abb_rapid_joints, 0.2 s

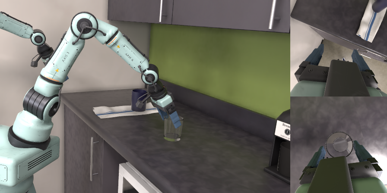R joints 2 3 -63 110 16 21 -29, 211 -618 981, 32 -37 -87, -76 -65 0, 94. L joints -17 10 19 114 -36 38 22, 383 -13 1074, 42 -27 -87, -54 -84 0, 94. Torso joints 335. Camera -988 -802 1373, 94 24 -24, 26 -96 6
T_ROB_R: MoveAbsJ [1.7,2.7,-62.6,110.0,15.9,21.0,-29.3], vmax, fine, tool0;
T_ROB_R: g_MoveTo 94.0;
T_ROB_L: MoveAbsJ [-16.7,10.2,19.1,114.1,-35.8,38.0,21.7], vmax, fine, tool0;
T_ROB_L: g_MoveTo 93.5;
Set_torso [335.3];

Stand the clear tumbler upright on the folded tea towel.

T_ROB_R: MoveAbsJ [12.7,9.8,-55.3,108.3,35.8,20.4,-46.4], vmax, fine, tool0;
